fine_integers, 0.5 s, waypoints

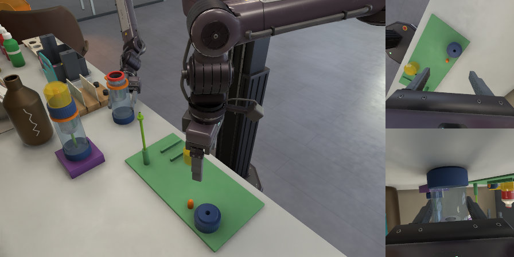R 406 -96 866, 58 74 -34, -79 62 0, 70. L 407 398 1018, 0 -1 -100, 81 59 -1, 87. Base. Camera 668 718 1454, -44 -62 -65, -82 58 1
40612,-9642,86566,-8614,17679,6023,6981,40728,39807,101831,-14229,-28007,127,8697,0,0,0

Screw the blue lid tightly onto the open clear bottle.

40669,-9572,86532,-8622,17685,6058,6008,40819,42823,89942,-12941,-28616,69,8697,11,12,1
